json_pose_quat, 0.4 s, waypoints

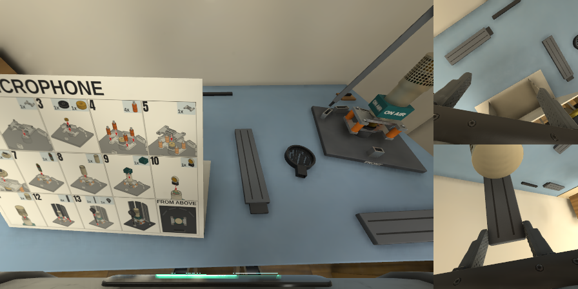R 504 -444 317, 60 59 -54, -69 72 3, 57. L 464 197 361, 18 -18 -97, -71 -70 0, 110. Base. Head 0 50. Camera 117 0 358, 64 0 -77, 0 -100 0
{"right": {"position": [0.504, -0.444, 0.317], "rotation": [0.438, -0.320, 0.819, 0.190], "gripper": 0.057}, "left": {"position": [0.464, 0.197, 0.361], "rotation": [0.048, 0.915, -0.382, 0.121], "gripper": 0.110}, "base": [0.000, 0.000, 0.000], "head": [0.001, 0.872]}

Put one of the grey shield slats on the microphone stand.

{"right": {"position": [0.504, -0.452, 0.300], "rotation": [0.437, -0.288, 0.828, 0.202], "gripper": 0.049}}
